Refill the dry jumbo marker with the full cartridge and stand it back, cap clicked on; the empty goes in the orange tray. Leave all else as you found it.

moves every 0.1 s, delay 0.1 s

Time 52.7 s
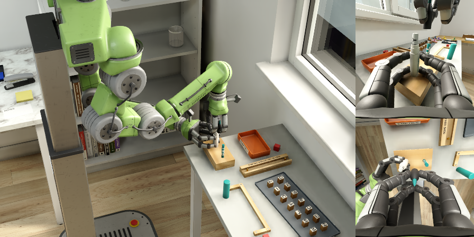C538 R534806625499600501523501403011t518487646i518514645m482505645r482495645e472765585 L535828637581500442442500419012t519514645i518486646m482486646r482514645e414796668

R507502483499541500500e500502496
R508502482500541500500e500499495
R509504479500541500500e500501495
R510507476499541500500e501504495
R513509473499541500500
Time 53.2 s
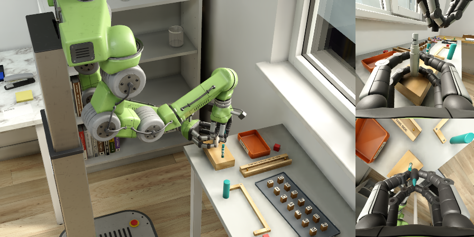C538 R538807616499600501452500412011t518487646i518514645m482505645r482495645e472767583 L535828637581500442442500419012t519514645i518486646m482486646r482514645e414795668

R514512471500540499500
R513517473500535499500
R510524478499528500500
R506533486499517500500
R502540494500508499500
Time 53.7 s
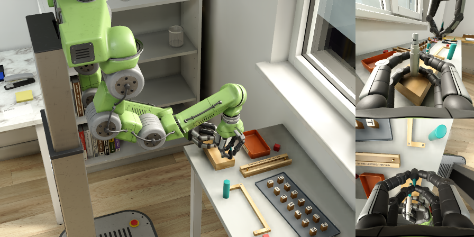C538 R545816602499600500409500460011t518487646i518514645m482505645r482495645e474773581 L535828637581500442442500419012t519514645i518486646m482486646r482514645e414796668

R499542498500502499500
R499540499
R499532500
R499522500
R499513500
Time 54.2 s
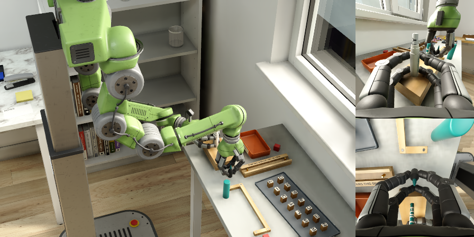C538 R546836601499600500406499466011t518487646i518514645m482505645r482495645e473782580 L535828637581500442442500419012t519514645i518486646m482486646r482514645e414796668

R499506500
hold
Rt500517492i500475487m500477486r500524486
Rt500506498i500491497m500491496r500509496
Rt500499500i500501500m500501500r500499500
Rt500499500i500501500m500501500r500499500
Rt500498500i500501500m500501500r500498500
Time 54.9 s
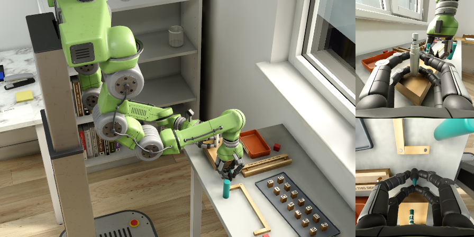C538 R546839601500600500406500466014t518485646i518515646m482507646r482494646e472784580 L535828637581500442442500419012t519514645i518486646m482486646r482514645e414796668

Rt500498500i500501500m500502500
Rt500494500i500505500m500507500r500493500
Rt500490500i500510500m500515500r500485500
Rt500492501m500514501r500485501
Rt500497501i500504501m500511501
hold
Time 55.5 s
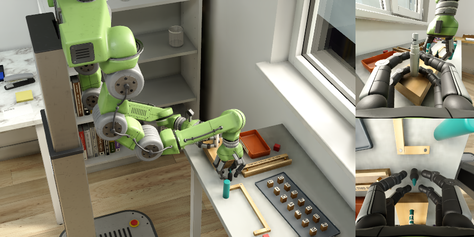C538 R546839601500600500406500466032t518475646i518523646m482518646r482482646e472784580 L535828637581500442442500419012t519514645i518486646m482486646r482514645e414796668

hold
R499494500
R499486500500501500500r500499500
R499475502501502500500
R499465505501504499500
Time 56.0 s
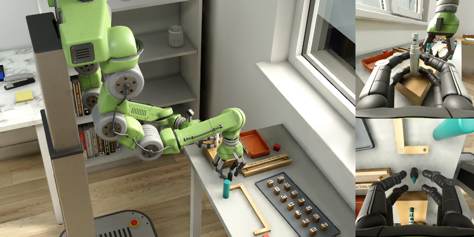C538 R546837601500600500406500466032t518476647i518524647m482523646r482477647e472783580 L535828637581500442442500419012t519514645i518486646m482486646r482514645e414796668

R497457511502510498500
R496453518503516497500t501504499i500496499m500498500r500503500
R494453525505523496500i500495499m500497499r500504499
R493455530506528496500t500512496i500484495m500485495r500515495
R492463533508532496500t500502500i500498500m500497500r500503500
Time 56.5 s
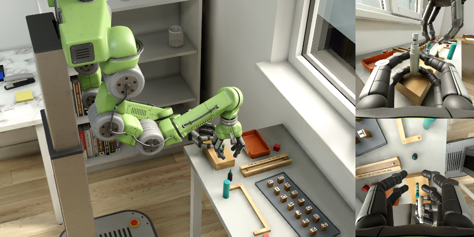C538 R545816608506600504401506488027t519479646i518521646m482522646r482478646e472778581 L535828637581500442442500419012t519514645i518486646m482486646r482514645e414796668

R493471534510534496500t500508498i500489497m500489497r500511497e499499506
R493482534512536496500t500496502i500505503m500505503r500495503e498508505 Le500499500
R492491533513537497500i500504502m500504502
R491497533514536498500
R491500531513533499500
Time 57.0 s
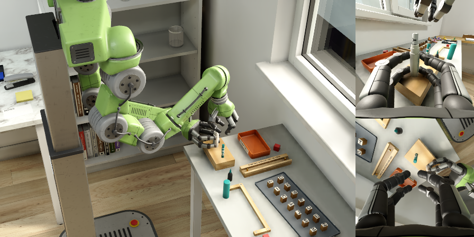C538 R541803626519597514413510549017t518483646i518516646m482516646r482484646e472780584 L535828637581500442442500419012t519514645i518486646m482486646r482514645e414795668

R492503526511524499500r500499500
R493505520508516500500
R495505512504508500500
R498504505
hold
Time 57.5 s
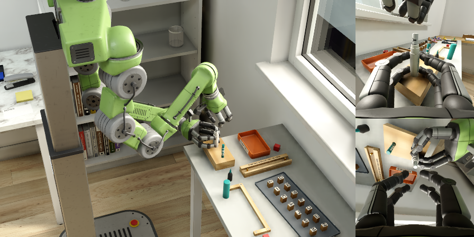C538 R538804638527594521438500579022t518481647i518518647m482519647r482481647e470786586 L535828637581500442442500419012t519514645i518486646m482486646r482514645e414795668

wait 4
R499500500
hold
hold
hold
R499501499
R499504499
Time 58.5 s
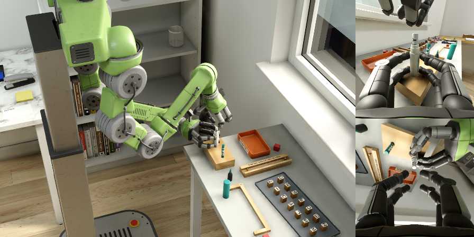C538 R538805639527594521438500579022t518481647i518518647m482519647r482481647e470787585 L535828637581500442442500419012t519514645i518486646m482486646r482514645e414795668

R499508499501501500500
R499511500
R499512500
R499511500t500503500i500497500m500497500r500503500
R499508499t500502499i500496499m500497499r500503499
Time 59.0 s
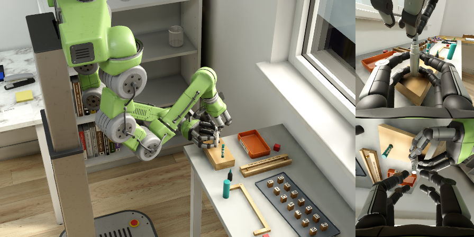C538 R538810639527594521439500579022t518481647i518518647m482519647r482481647e468788584 L535828637581500442442500419012t519514645i518486646m482486646r482514645e414795668

R499504499t500506498i500491497m500492497r500509497
Rt500501500i500499500m500499500r500501500
Rt500503500i500495499m500495499r500505499
Rt500499502i500501502m500502502r500498502
Rt500503501i500497501m500497501r500503501
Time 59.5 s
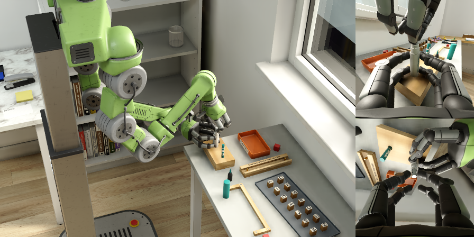C538 R538812638527594521439500579013t518485646i518513646m482514646r482486646e467789584 L535828637581500442442500419012t519514645i518486646m482486646r482514645e414795668

Rt500504501i500497501m500497501r500503501
Rt500506500i500495500r500505500
Rt500504500i500499500m500495500r500505500
Rt500500499m500495500r500505500
Rm500495500r500505500
